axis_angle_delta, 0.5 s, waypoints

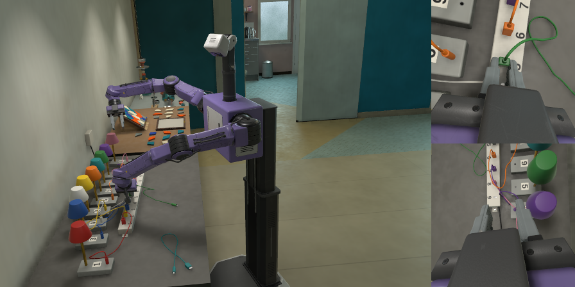R 527 -466 1117, 6 64 -77, 99 -15 -5, 40. L 549 -114 877, -19 -63 -76, -96 29 0, 16. Base. Camera 716 1592 1757, -32 -88 -36, -93 36 -4

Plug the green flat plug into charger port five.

right position: 0.0 0.0 0.0
left position: 0.0 0.0 -2.0; gripper: 0.0
